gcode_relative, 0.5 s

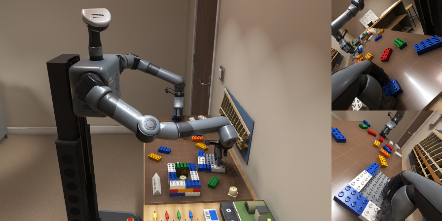R 652 -99 54, 0 -1 -100, 0 100 -1, 42, tips 17 18 123, 26 76 125, 6 76 125, -13 40 66. L 419 433 31, 1 0 -100, -4 100 0, 28, tips 17 -24 123, 25 -68 125, 6 -68 124, -14 -43 58. Base. Camera 478 -1283 825, -7 91 -40, 100 8 2

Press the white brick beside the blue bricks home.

T1 G91 G1 X-0.1 Y0.1 Z-6.9
T1 M100 (thumb) -1.1 0.4 0.2
T2 G91 G1 X-0.9 Y0.5 Z0.1 A0.0 B0.0 C0.0 S12.7
